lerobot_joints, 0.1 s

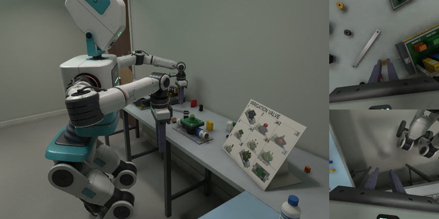R joints 117 74 -110 127 -80 91 -138, 345 -310 147, 0 0 -100, -17 99 0, 39. L joints 94 59 -109 66 -82 77 -162, 518 490 40, 0 0 -100, -21 98 0, 19. Torso joints 199. Base. Camera 324 -1125 616, 4 93 -36, 100 -5 -2
{"right_j1.pos": 117.4, "right_j2.pos": 74.3, "right_j3.pos": -109.6, "right_j4.pos": 127.4, "right_j5.pos": -80.3, "right_j6.pos": 91.0, "right_j7.pos": -137.7, "right_grip.pos": 31, "left_j1.pos": 94.4, "left_j2.pos": 59.4, "left_j3.pos": -108.8, "left_j4.pos": 66.3, "left_j5.pos": -82.0, "left_j6.pos": 77.3, "left_j7.pos": -162.0, "left_grip.pos": 15, "t1.pos": 199.1, "forward.pos": 0.0, "left.pos": 0.0, "turn_left.pos": 0.0}

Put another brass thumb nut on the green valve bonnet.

{"right_j1.pos": 117.4, "right_j2.pos": 74.3, "right_j3.pos": -109.6, "right_j4.pos": 127.4, "right_j5.pos": -80.3, "right_j6.pos": 91.0, "right_j7.pos": -137.8, "right_grip.pos": 31, "left_j1.pos": 99.3, "left_j2.pos": 60.1, "left_j3.pos": -107.2, "left_j4.pos": 68.8, "left_j5.pos": -82.5, "left_j6.pos": 83.3, "left_j7.pos": -159.2, "left_grip.pos": 11, "t1.pos": 199.1, "forward.pos": 0.0, "left.pos": 0.0, "turn_left.pos": 0.0}
